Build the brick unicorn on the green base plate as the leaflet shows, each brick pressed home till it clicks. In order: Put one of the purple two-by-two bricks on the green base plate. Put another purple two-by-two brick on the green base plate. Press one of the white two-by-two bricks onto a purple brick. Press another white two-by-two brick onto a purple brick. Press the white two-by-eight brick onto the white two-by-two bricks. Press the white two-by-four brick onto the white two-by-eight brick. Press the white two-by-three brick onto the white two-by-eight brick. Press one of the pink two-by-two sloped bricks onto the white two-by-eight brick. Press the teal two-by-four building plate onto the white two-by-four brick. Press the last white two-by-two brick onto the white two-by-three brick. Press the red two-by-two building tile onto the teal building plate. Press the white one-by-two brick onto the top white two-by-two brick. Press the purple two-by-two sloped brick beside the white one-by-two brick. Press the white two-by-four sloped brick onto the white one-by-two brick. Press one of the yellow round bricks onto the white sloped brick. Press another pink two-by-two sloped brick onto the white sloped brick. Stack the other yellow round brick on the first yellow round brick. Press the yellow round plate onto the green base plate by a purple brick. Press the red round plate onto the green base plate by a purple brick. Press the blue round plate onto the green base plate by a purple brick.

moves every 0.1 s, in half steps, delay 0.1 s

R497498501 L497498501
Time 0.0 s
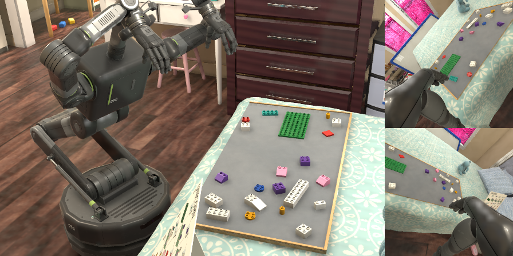C530 R457669661500600500573500431096t515488623i521606624m504606625r487607622l472604602e386645624 L513687739500600500427500568096t515512623i521394624m504394625r487393622l472396602e510688814

hold
R499500502505502499500
R502502504513504494500
R506506506522508490500e491510488
R509508508532512489500e488512485
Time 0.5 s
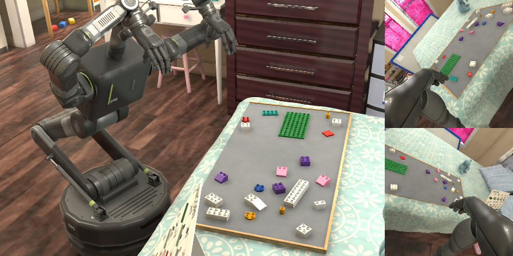C530 R457669662502600505572502430096t515488623i521606624m504606625r487607622l472604602e386646624 L513687739499600500427500568096t515512623i521394624m504394625r487393622l472396602e510688814

R512506512541516487500e483516482
R515504514552520485500e481524477
R518502516562524484500e476528474
R521496515573530484500e476532471
